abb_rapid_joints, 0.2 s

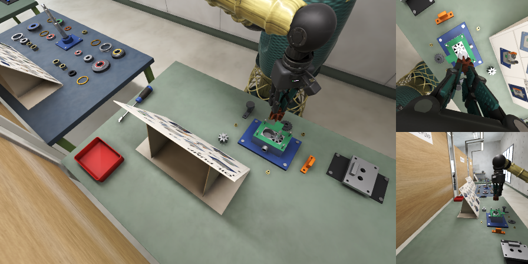R joints 130 26 73 96 -55 -88 -149, 683 5 211, 0 0 -100, 55 -83 0, 13. Torso joints 407. Base. Camera 1112 -21 674, -44 -29 -85, -43 90 -8
MoveAbsJ [129.6,25.7,72.8,96.3,-55.0,-88.4,-149.0], vmax, fine, tool0;
g_MoveTo 13.0;
Set_torso [406.8];
Set_base [0.0,0.0,0.0];

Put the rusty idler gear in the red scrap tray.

MoveAbsJ [129.3,25.7,72.8,96.0,-55.1,-88.4,-149.2], vmax, fine, tool0;
g_MoveTo 0.0;
Set_base [19.0,-0.1,-0.5];
